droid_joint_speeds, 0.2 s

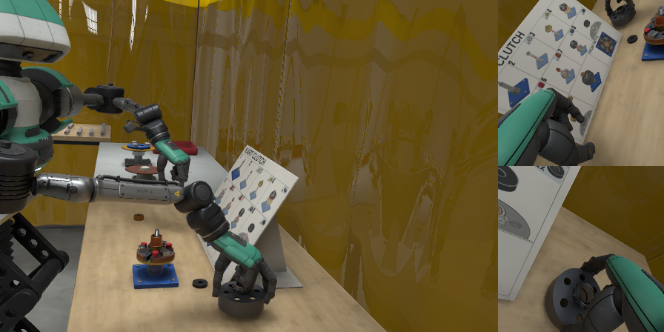R joints 78 56 -85 90 52 -54 51, 606 -289 901, 1 0 -100, 100 -9 1, 85, tips 15 -2 124, 24 98 125, 6 98 125, -10 41 57, -21 41 52. L joints 94 70 -92 133 64 -58 41, 419 142 994, 0 0 -100, -87 49 0, 20, tips 15 -23 124, 15 -71 126, 6 -44 74, -10 -40 66, -22 -39 59. Torso joints 283. Base. Camera 532 -1151 1337, 8 98 -20, 99 -6 9

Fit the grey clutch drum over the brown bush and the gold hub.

[0.01, 0.00, 0.01, 0.00, 0.01, -0.01, -0.01, 0.27, 0.000, 0.000, 0.000, 0.000, 0.000, 0.000, 0.000, 0.000, 0.000, 0.000, 0.000, 0.000, 0.000, 0.000, 0.000, 0.00, 0.00, 0.00, 0.00, 0.00, 0.00, 0.00, 0.79, 0.000, 0.000, 0.000, 0.000, 0.000, 0.000, 0.000, 0.000, 0.000, 0.000, 0.000, 0.000, 0.000, 0.000, 0.000, 0.000, 0.000, 0.000, 0.00]
